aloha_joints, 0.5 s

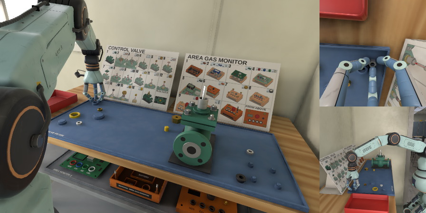R joints -30 57 50 -4 66 56, 566 339 883, -1 0 -100, 91 -41 -1, 20, tips 0 -17 147, 17 10 147, -15 9 147. Torso joints 270. Base. Camera -106 -242 1238, 86 30 -41, 36 -93 6
[-0.525, 1.000, 0.872, -0.075, 1.153, 0.974, 0.14, 0.000, -0.017, 0.147, 0.017, 0.010, 0.147, -0.015, 0.009, 0.147, 0.270, 0.000, 0.000, 0.000]

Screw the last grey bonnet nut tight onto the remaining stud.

[-0.525, 1.001, 0.871, -0.074, 1.154, 0.974, 0.00, 0.000, -0.007, 0.144, 0.006, 0.004, 0.143, -0.004, 0.003, 0.143, 0.270, 0.000, 0.000, 0.000]
